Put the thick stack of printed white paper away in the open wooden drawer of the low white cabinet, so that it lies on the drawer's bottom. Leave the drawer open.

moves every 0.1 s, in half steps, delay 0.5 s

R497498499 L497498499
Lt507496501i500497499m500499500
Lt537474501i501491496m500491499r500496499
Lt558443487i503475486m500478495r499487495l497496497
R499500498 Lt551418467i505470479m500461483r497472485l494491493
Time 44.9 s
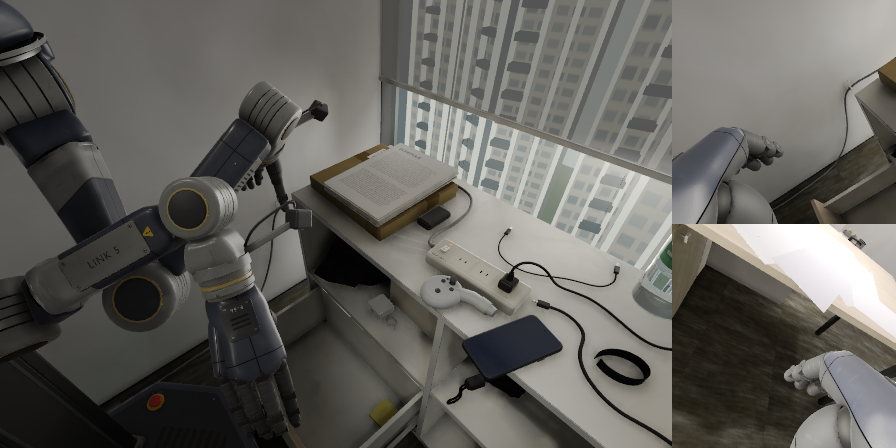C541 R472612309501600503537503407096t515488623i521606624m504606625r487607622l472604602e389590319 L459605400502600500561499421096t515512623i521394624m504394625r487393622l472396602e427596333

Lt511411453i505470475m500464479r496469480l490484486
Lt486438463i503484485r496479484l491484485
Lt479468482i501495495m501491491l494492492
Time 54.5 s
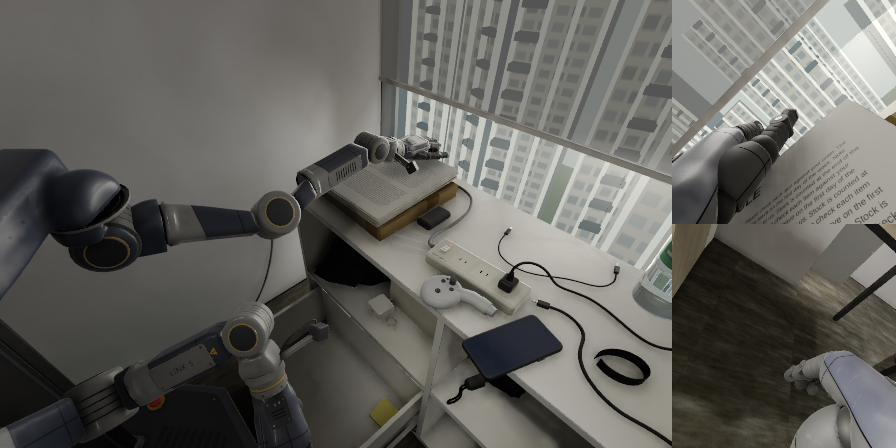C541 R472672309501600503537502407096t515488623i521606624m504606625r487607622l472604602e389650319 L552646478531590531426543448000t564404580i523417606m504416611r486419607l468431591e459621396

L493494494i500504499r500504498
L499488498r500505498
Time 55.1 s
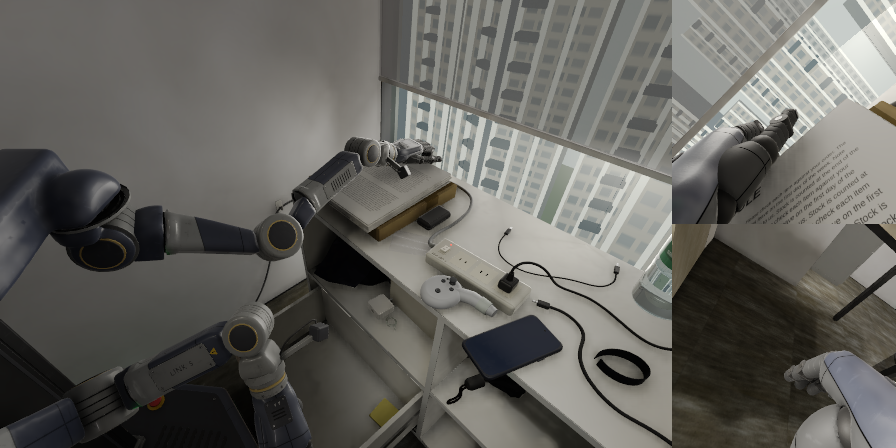C541 R472672309501600503537502407096t515488623i521606624m504606625r487607622l472604602e389650319 L547646474530590531426543448000t564404580i523418605m504416611r487420606l468432591e459626389

L493470492r500497501e507488491
hold
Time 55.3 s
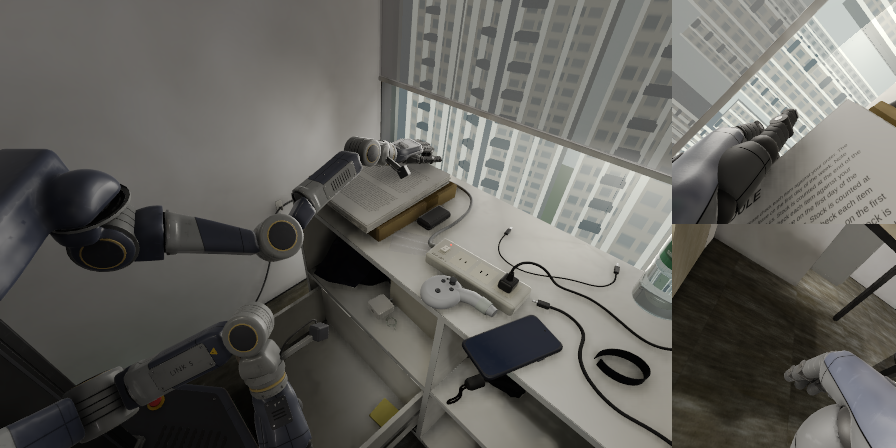C541 R472672309501600503537502407096t515488623i521606624m504606625r487607622l472604602e389650319 L547645474530590531426543448000t564404580i523421605m504416611r487423605l468431592e460625390

L497496499r500499501
R497498499
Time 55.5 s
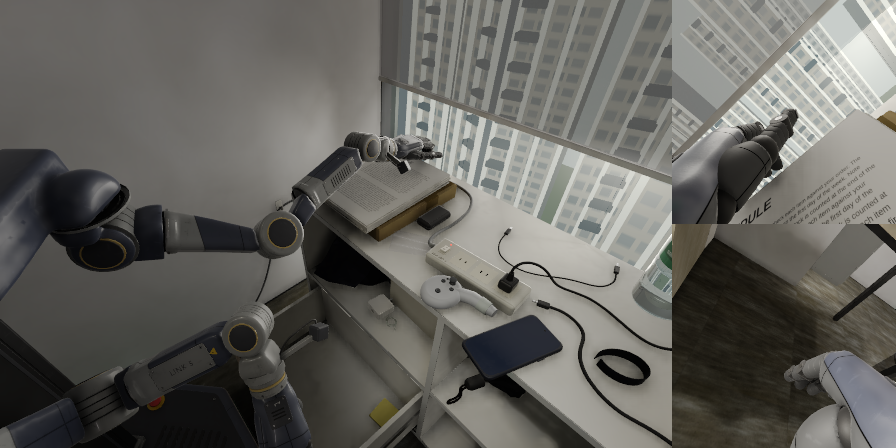C541 R472672309501600503537502407096t515488623i521606624m504606625r487607622l472604602e389650319 L547641474530590531426543448000t564404580i523422604m504416611r487425604l468431592e460623390

hold
hold
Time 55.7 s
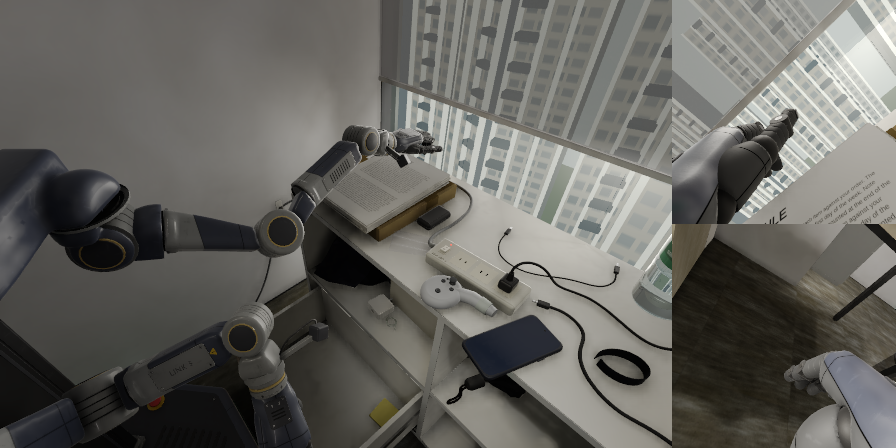C541 R472672309501600503537502407096t515488623i521606624m504606625r487607622l472604602e389650319 L546637473531590531426543448000t564404580i523421604m504416611r487424605l468431592e461622388

hold
L500496500
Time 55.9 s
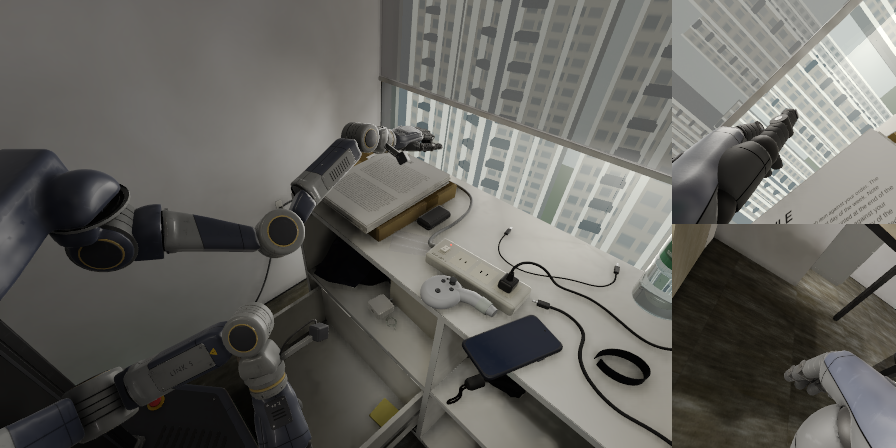C541 R472672309501600503537502407096t515488623i521606624m504606625r487607622l472604602e389650319 L546636473531590531426543448000t564404580i523420605m504416611r487422606l468431592e461622388

hold
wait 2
R499496498 L497496499
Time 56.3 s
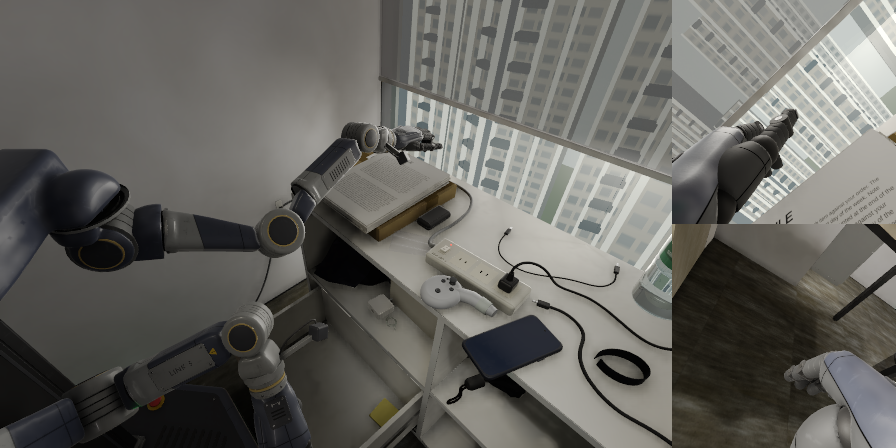C541 R472671309501600503537502407096t515488623i521606624m504606625r487607622l472604602e389650319 L546636473531590531426543448000t564404580i523420605m504416611r487422606l468431592e461622388

R499486498e500486500 L497486499e500488500
R497470499e500470500 L497468499e500470500
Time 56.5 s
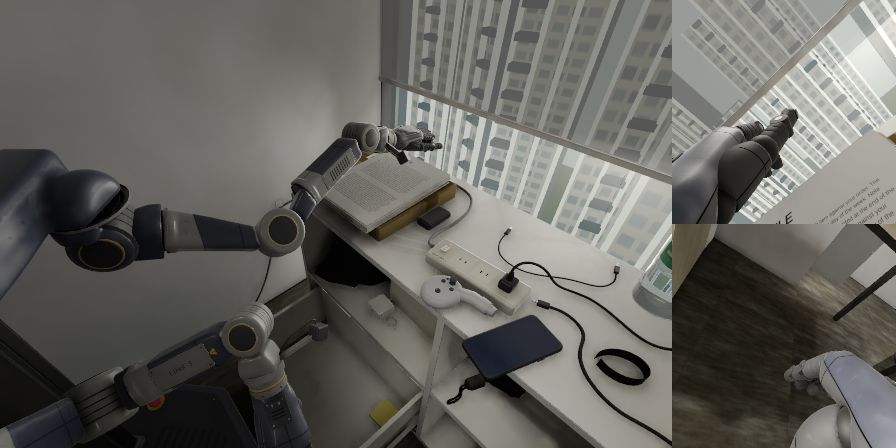C541 R472672309501600503537502407096t515488623i521606624m504606625r487607622l472604602e389650319 L546636473531590531426543448000t564404580i523420605m504416611r487422606l468431592e461622388

R497456499e503458501 L497452497e501458502
R497448499e503454503 L497444497e501454502
R499450498e503454503 L499448498e500456504
R499458498e503458501 L499458498e499460503
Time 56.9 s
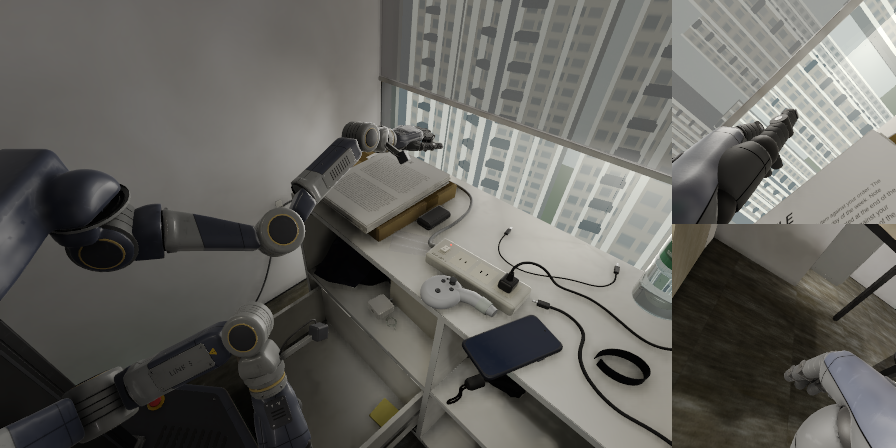C541 R472671309501600503537502407096t515488623i521606624m504606625r487607622l472604602e389650319 L546636473531590531426543448000t564404580i523420605m504416611r487422606l468431592e461622389

R499464498e502462499 L497464499e498462501
R497464499e502462499 L497462499e500462500
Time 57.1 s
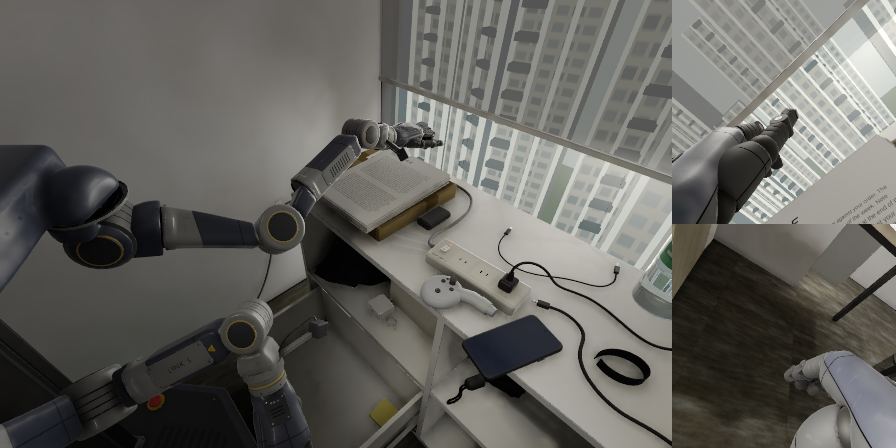C541 R472667309501600503537502407096t515488623i521606624m504606625r487607622l472604602e389644319 L546631473531590531426543448000t564404580i523420605m504416611r487422606l468431592e461616388

R497462499e502462499 L497460499e499462503
R497470499e499464498 L497468499e498466501
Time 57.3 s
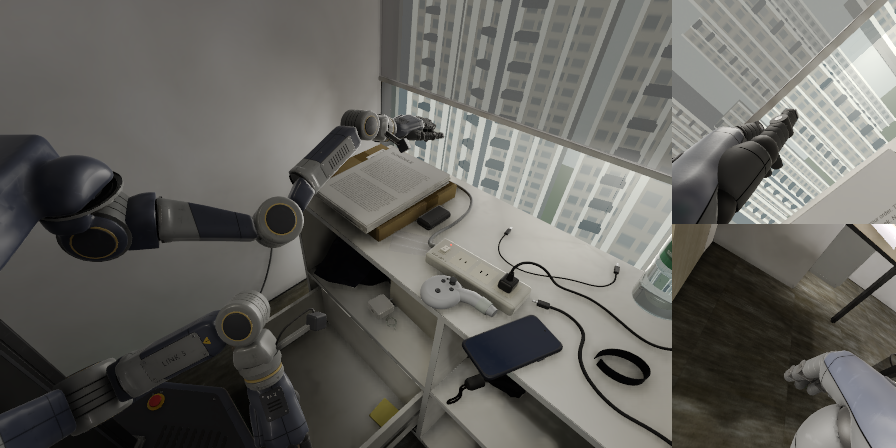C541 R472661309501600503537502407096t515488623i521606624m504606625r487607622l472604602e390639320 L546625473531590531426543448000t564404580i523420605m504416611r487422606l468431592e462611389

R499484498e498476496 L497484499e498478501
hold
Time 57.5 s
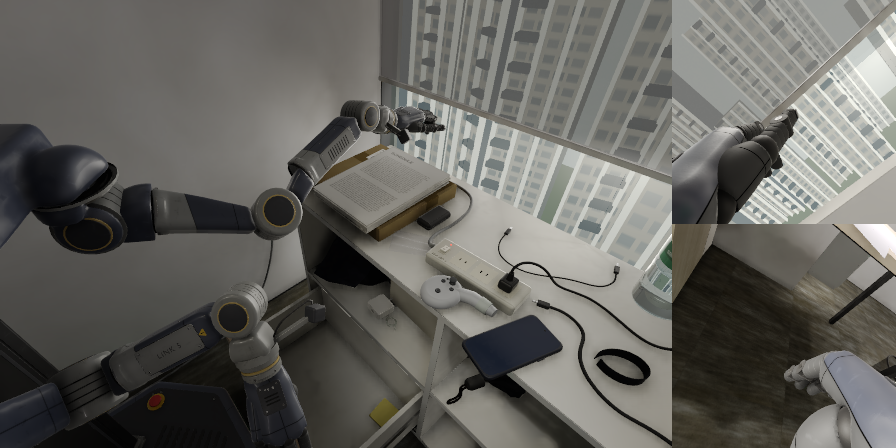C541 R472658309501600503537502407096t515488623i521606624m504606625r487607622l472604602e390637320 L546622473531590531426543448000t564404580i523420605m504416611r487422606l468431592e461609389

hold
hold
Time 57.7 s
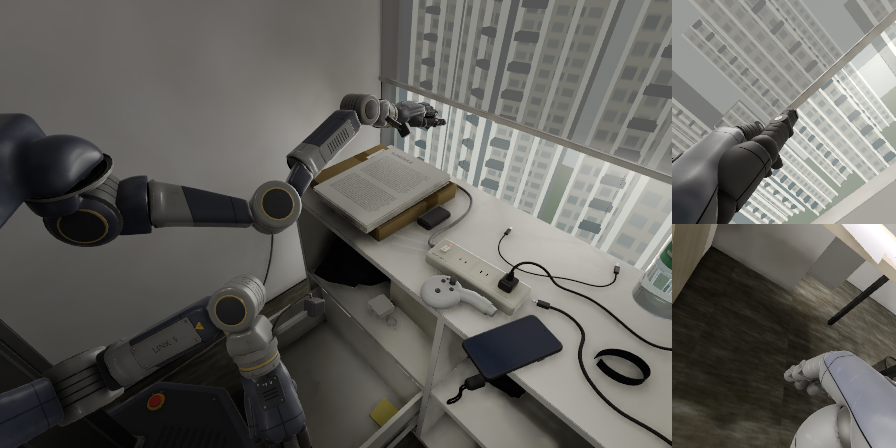C541 R472653309501600503537502407096t515488623i521606624m504606625r487607622l472604602e390631319 L546617473531590531426543448000t564404580i523420605m504416611r487422606l468431592e461603389

hold
R497498499
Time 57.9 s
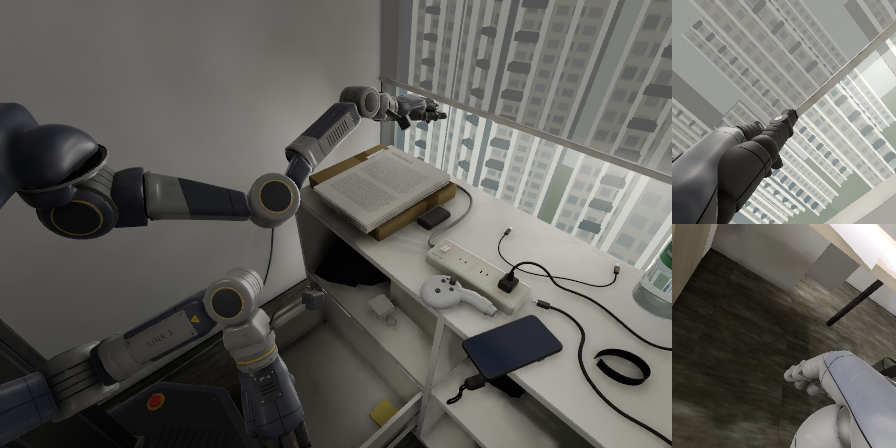C541 R472650309501600503537502407096t515488623i521606624m504606625r487607622l472604602e389629319 L546615473531590531426543448000t564404580i523420605m504416611r487422606l468431592e461601389

Lt506508504i500498505m500499500
Lt512534522i499490515m500495505r500497503l500499502
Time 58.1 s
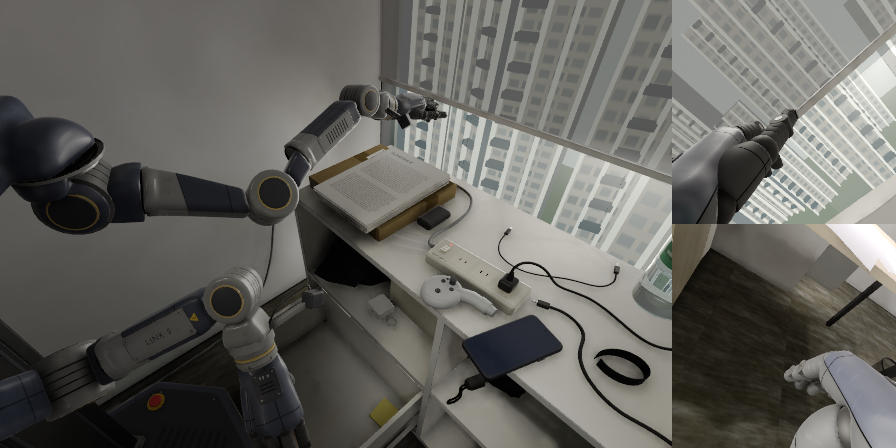C541 R472650309501600503537502407096t515488623i521606624m504606625r487607622l472604602e389628319 L546615473530590531426543448000t564404580i523420605m504416611r487422606l468431592e461600389

Lt498565538i499477517m500487510r500488511l501491509
Lt462587540i498478512m500481512r501480514l502476513
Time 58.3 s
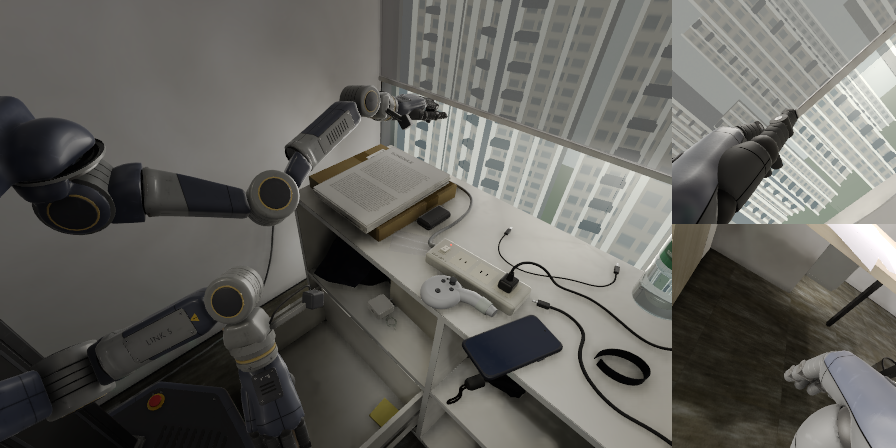C541 R472650309501600503537502407096t515488623i521606624m504606625r487607622l472604602e389628319 L546615473531590531426543448000t564404580i523420605m504416611r487422606l468431592e461600389

Lt443577523m500488508r501477511l503469508
Lt456547506i499498501r501486505l503475501
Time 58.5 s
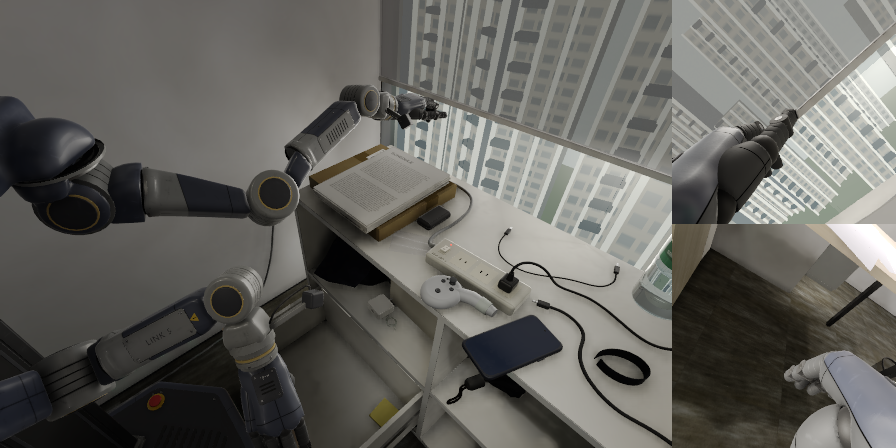C541 R472650309501600503537502407096t515488623i521606624m504606625r487607622l472604602e389628319 L546614473531590531426543448000t564404580i523420605m504416611r487422606l468431592e461600389

Lt475522497i500500501m500496501r500495501
Lt490508497r500497500
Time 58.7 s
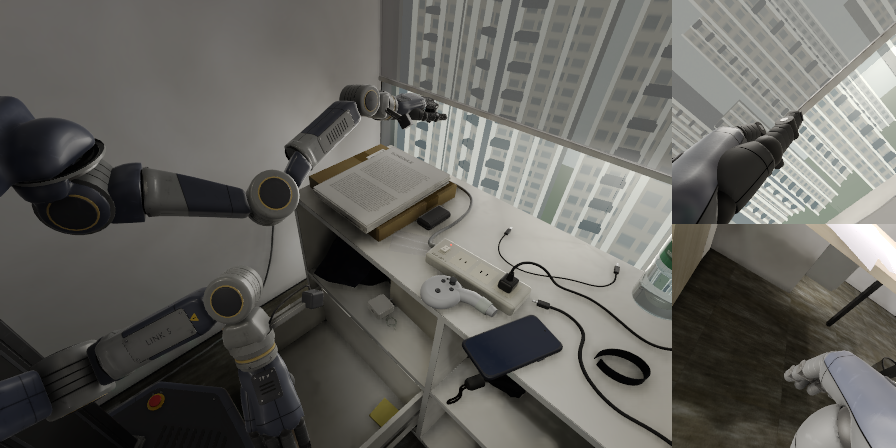C541 R472650309501600503537502407096t515488623i521606624m504606625r487607622l472604602e389628319 L546614473531590531426543448000t574422593i523412616m504413615r487420608l468431593e461600389

hold
L497496497502500499500i500501500m500499500r500498500
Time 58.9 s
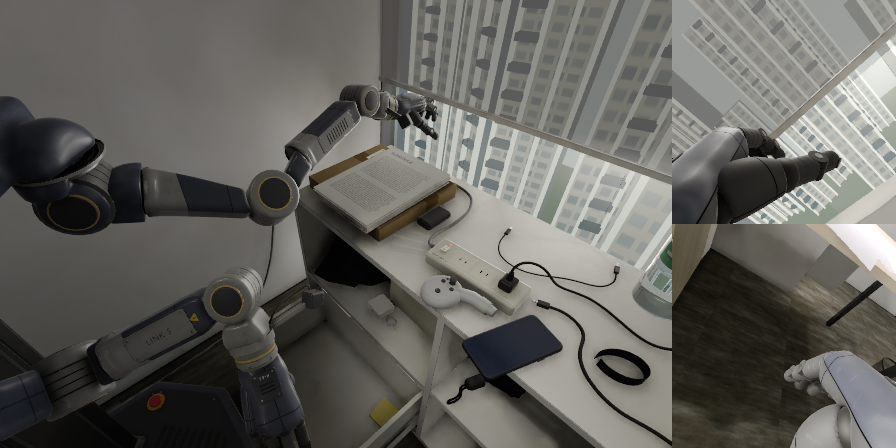C541 R472650309501600503537502407096t515488623i521606624m504606625r487607622l472604602e389628319 L546614473531590531426543448049t565463617i522397623m504403621r487409617l469420602e461600389

L491494495510500498500t499500500
L485490491523500497500m500501500r500501500l500499500
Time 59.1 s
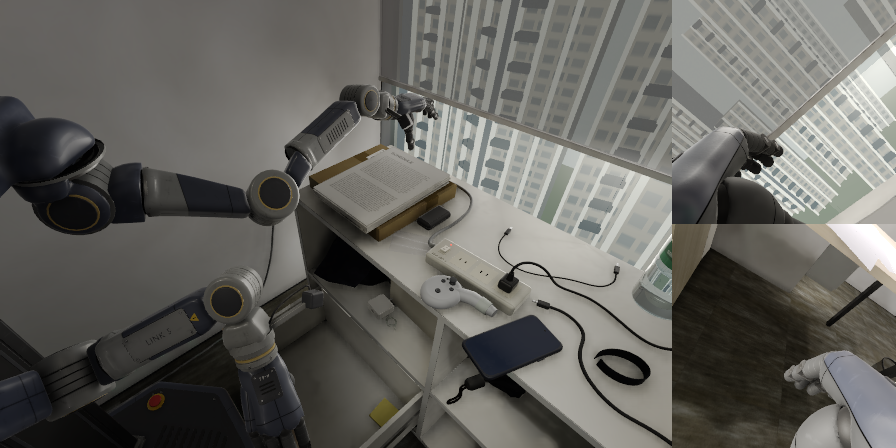C541 R472650309501600503537502407096t515488623i521606624m504606625r487607622l472604602e389628319 L546614473531590531426543448096t523507625i521394624m504397625r488395622l471397603e461600389

L478486488535500496500t500499501
L472484485546500496500t500498501i500498499m500503500r500503500l500501500
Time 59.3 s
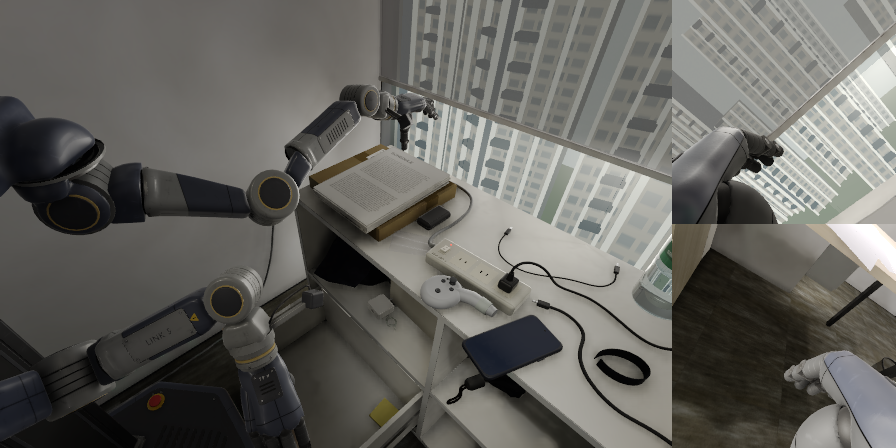C541 R472650309501600503537502407096t515488623i521606624m504606625r487607622l472604602e389628319 L546614473531590531426543448096t517511623i521395624m504394625r488394622l472397603e461600389

L465484482555500497500r500502500
L459482480561504497500t500497501i500499499m500503500r500503500l500501501
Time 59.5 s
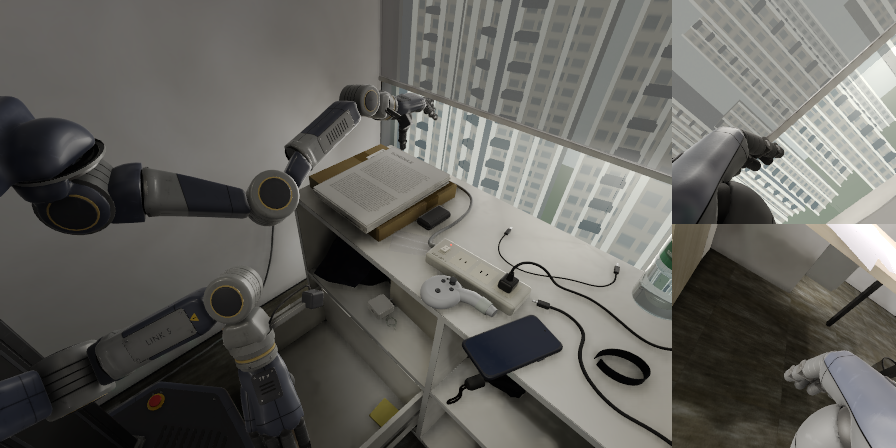C541 R472650309501600503537502407096t515488623i521606624m504606625r487607622l472604602e389628319 L546614473531589532426544449096t516512623i521397625m504394625r488393622l472397603e461602387

L454480478562510498500t500492502m500501500
L452480477558514504500t500498500m500503500r500502500l500499500
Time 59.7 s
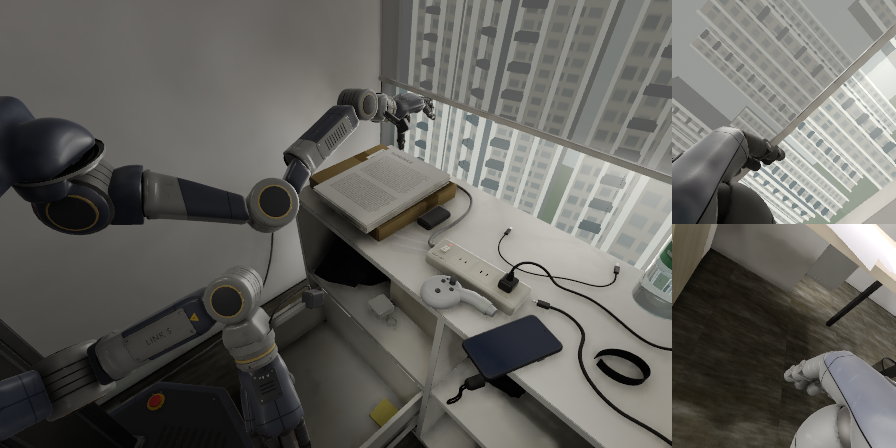C541 R472650309501600503537502407096t515488623i521606624m504606625r487607622l472604602e389628319 L544613473532585541427550454096t515512623i521399626m504394625r488394622l472397603e460608383

L448480474550520512500t500494501i500498499r500502500l500503501
L443482467542528519500t500484503i500504501m500507501r500504500l500504502
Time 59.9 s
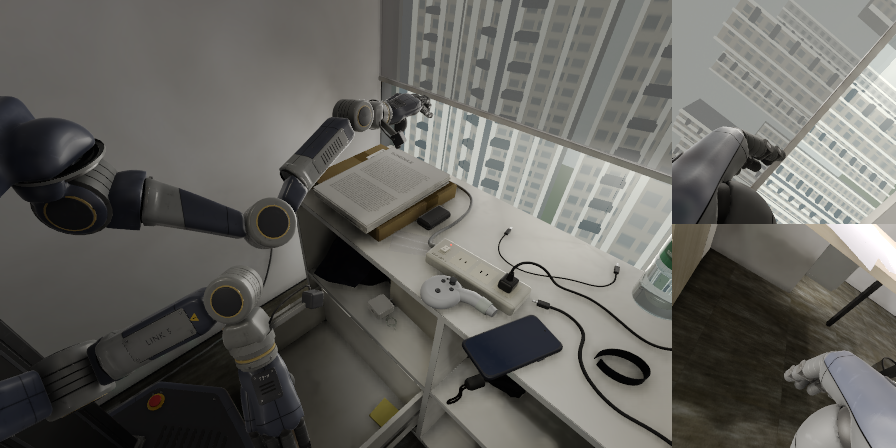C541 R472650309501600503537502407096t515488623i521606624m504606625r487607622l472604602e389628319 L541611471533576556427559464096t515511623i521400626m504396625r488395622l472398603e456617378

L441486461535536527500t500499500i500498499m500503501l500502501
L442488454528542536500t500501499i500496498m500504500r500504500l500501501
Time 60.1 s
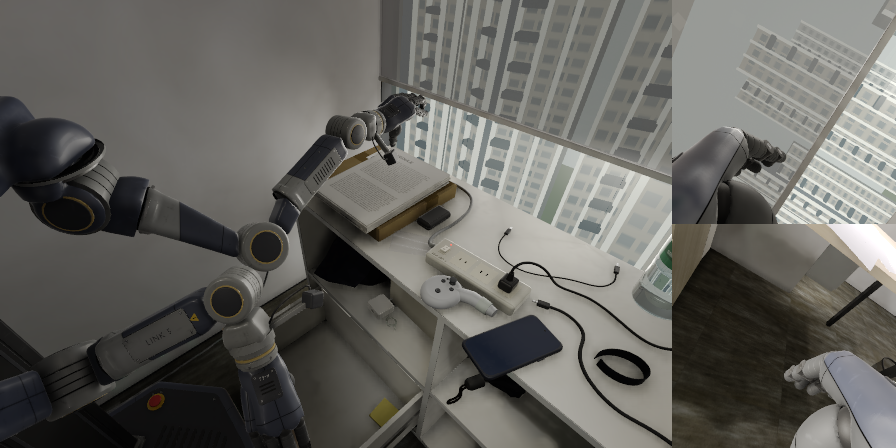C541 R472650309501600503537502407096t515488623i521606624m504606625r487607622l472604602e389628319 L537609470535560572428566480095t515509624i521402627m504397625r488397622l472397603e448627377

L445488451522544543500t500506498l500499500
L447492450520542544500t500501499i500499498m500503500r500503500l500501501
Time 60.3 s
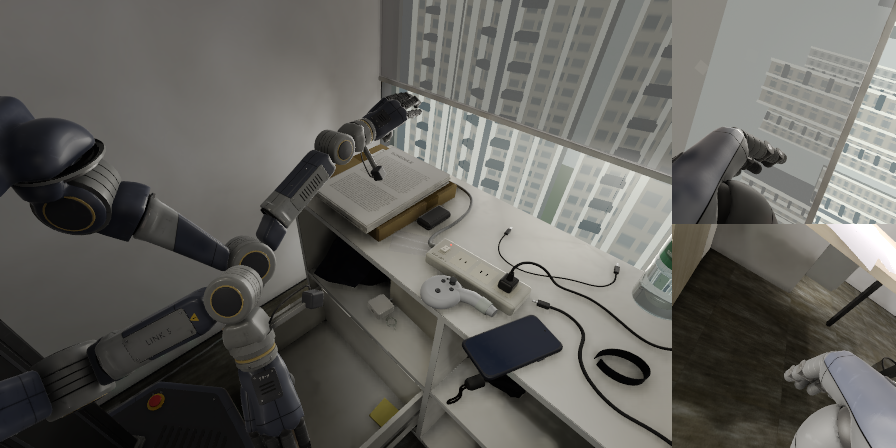C541 R472650309501600503537502407096t515488623i521606624m504606625r487607622l472604602e389628319 L531606467538545581425566499090t515505625i521403627m504398625r488398622l472397603e438636382

L448496452523540545500t500494501i500496499l500504502
L451500453527536545500t500480501i500505501m500505500r500502500
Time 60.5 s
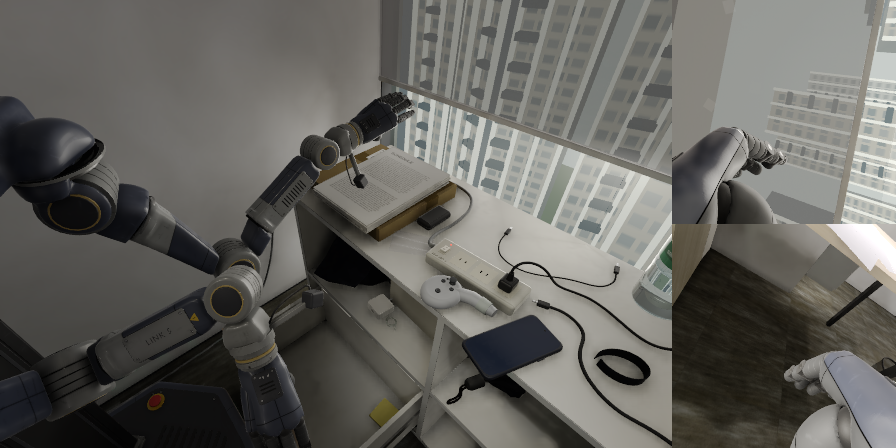C541 R472650309501600503537502407096t515488623i521606624m504606625r487607622l472604602e389628319 L526604464544536582421559517079t515498627i521406628m504402626r488400622l472401605e427641389

L453504454533532543500t500499500i500500499m500502500r500502500
L456508455536528541500t500503499i500503499m500502500r500503500l500503501
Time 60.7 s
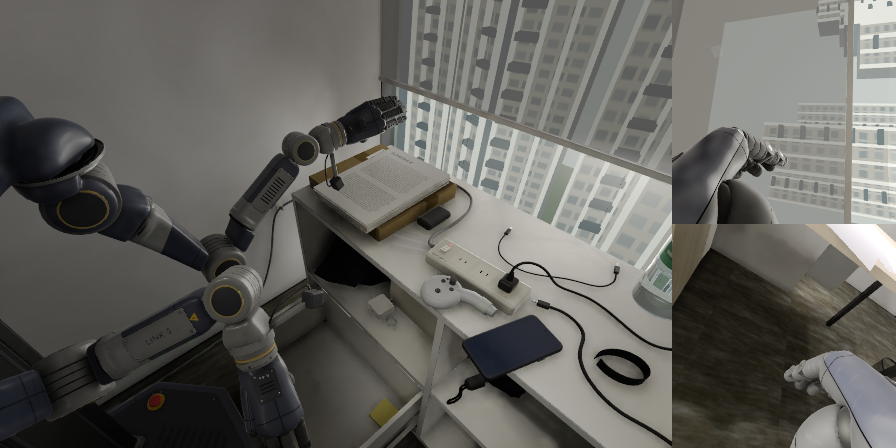C541 R472650309501600503537502407096t515488623i521606624m504606625r487607622l472604602e389628319 L520602458552534578418545535082t515501625i521405627m504403626r488402622l472400605e422641395

L457512459540524540500t500504499i500496499m500502500
L460516460544522538500t501485499i500504501m500506499r500503500l500503501
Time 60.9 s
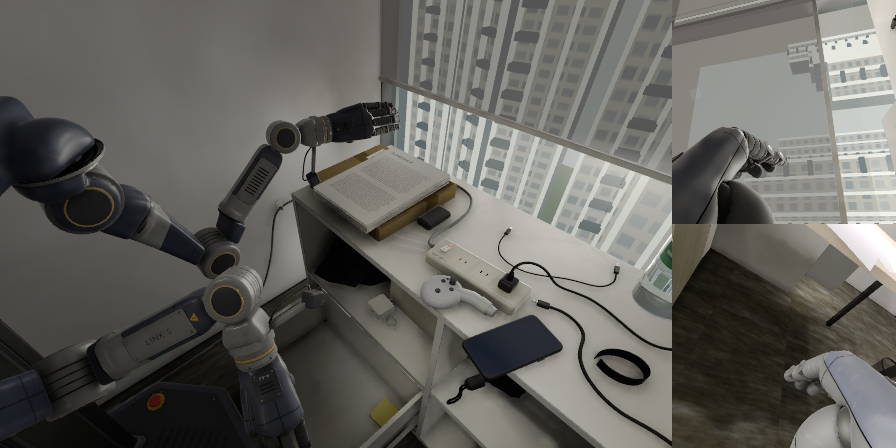C541 R472650309501600503537502407096t515488623i521606624m504606625r487607622l472604602e389628319 L516602454557536574418532547083t515502625i520404627m504404625r488403622l472400605e420641397

L461520462547520537500t500500499i500502499m500502499
L461524462551518535500t500503499i500504499m500501500r500503500l500502501
